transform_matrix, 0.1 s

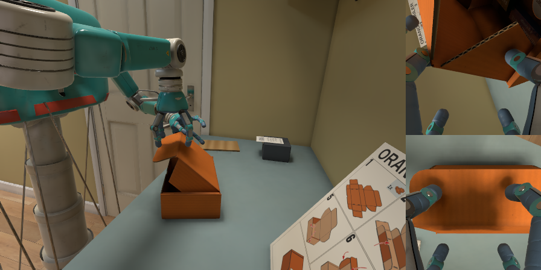R 438 -16 191, 5 1 -100, 54 84 3, 89, tips 0 -51 123, 51 0 123, 0 52 123, -52 0 123. L 457 141 144, 72 -63 -30, -55 -26 -79, 90, tips 0 52 124, 52 0 124, 0 -52 123, -52 0 123. Base. Camera 605 -529 373, -16 94 -30, 98 18 2
right matrix: -0.843 0.536 0.049 0.438 0.537 0.843 0.009 -0.016 -0.036 0.034 -0.999 0.191; gripper: 0.089; thumb: 0.000 -0.051 0.123; index: 0.051 0.000 0.123; middle: 0.000 0.052 0.123; ring: -0.052 0.000 0.123
left matrix: -0.418 -0.555 0.720 0.457 -0.732 -0.264 -0.628 0.141 0.538 -0.789 -0.296 0.144; gripper: 0.090; thumb: 0.000 0.052 0.124; index: 0.052 0.000 0.124; middle: 0.000 -0.052 0.123; ring: -0.052 0.000 0.123
base: 0.000 0.000 0.000

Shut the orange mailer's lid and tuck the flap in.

right matrix: -0.843 0.537 0.029 0.437 0.537 0.843 0.013 -0.015 -0.018 0.027 -0.999 0.174; thumb: 0.000 -0.052 0.123
left matrix: -0.419 -0.553 0.720 0.457 -0.732 -0.264 -0.628 0.141 0.537 -0.790 -0.295 0.144; gripper: 0.091; index: 0.051 0.000 0.124
